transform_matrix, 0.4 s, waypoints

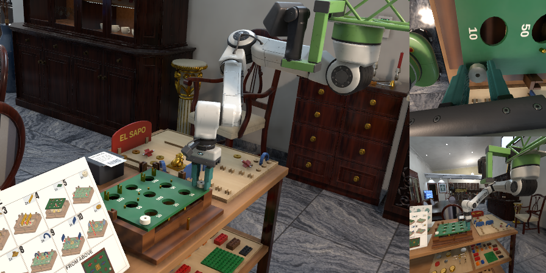R 642 290 102, 0 0 -100, 99 13 0, 31. Base. Camera -3 1368 720, 48 -80 -35, -84 -54 8
matrix: -0.131 0.991 0.001 0.642 0.991 0.131 0.000 0.290 0.000 0.001 -1.000 0.102; gripper: 0.031
base: 0.000 0.000 0.000

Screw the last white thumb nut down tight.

matrix: -0.026 1.000 0.000 0.642 1.000 0.026 0.000 0.290 0.000 0.000 -1.000 0.102; gripper: 0.019
